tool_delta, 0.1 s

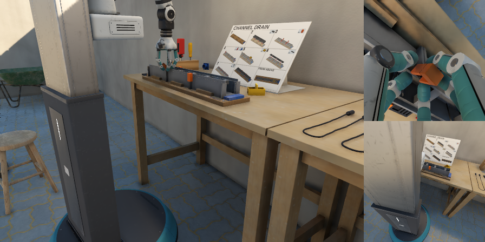R -83 156 1257, -4 100 6, -39 -7 92, 33, tips 0 -27 148, 17 -6 147, 12 19 149, -15 19 147, -23 -8 147. Base. Camera 1100, 0 34 94, 100 1 0

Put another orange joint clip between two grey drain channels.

R501500501500500500501i500500500m500499500r501500500l499500500
